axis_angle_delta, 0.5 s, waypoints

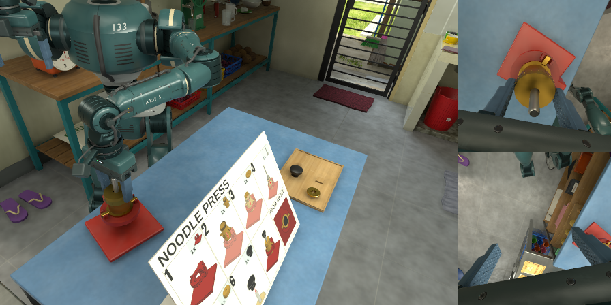R 327 -133 349, 0 0 -100, 0 100 0, 110. L 569 122 142, 0 0 -100, -52 -86 0, 59. Base. Camera 1083 329 662, -79 8 -61, 5 100 7

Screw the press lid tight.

right position: 0.0 0.0 0.0
left rotation: 0.00 0.01 1.00 1.3; gripper: 7.7
base: 0.0 0.0 0.0
